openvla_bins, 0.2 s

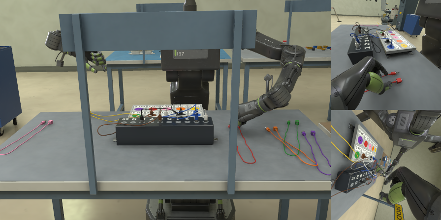R -262 -161 1357, 55 68 -49, 79 -22 58, 13, tips 15 27 124, 15 66 125, 6 43 74, -10 40 66, -22 39 59. L 307 41 1397, 2 53 85, 100 -1 -2, 10, tips 15 -29 124, 15 -65 125, 7 -43 75, -10 -40 66, -21 -39 60. Base. Camera 530, -2 -95 -31

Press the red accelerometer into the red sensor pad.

128 128 128 128 128 128 34 128 128 128 128 128 128 128 128 128 128 128 128 128 128 128 128 129 129 128 128 127 28 128 128 128 128 128 128 128 128 128 128 128 128 128 128 128 128 128 128
